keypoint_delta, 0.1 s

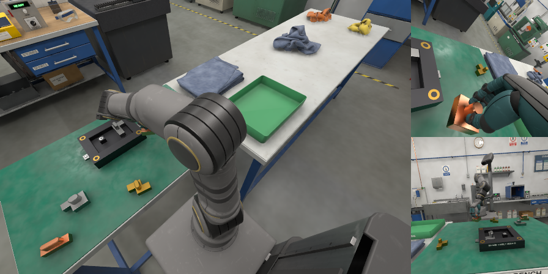R -217 485 436, 1 100 0, 20 0 98, 12, tips 12 25 104, 22 49 106, 5 50 105. Base. Camera 598, 0 79 61, 100 0 0

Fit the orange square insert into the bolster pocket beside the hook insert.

R415500510506501512488501490t503521492i496487495m500491496 B500500500
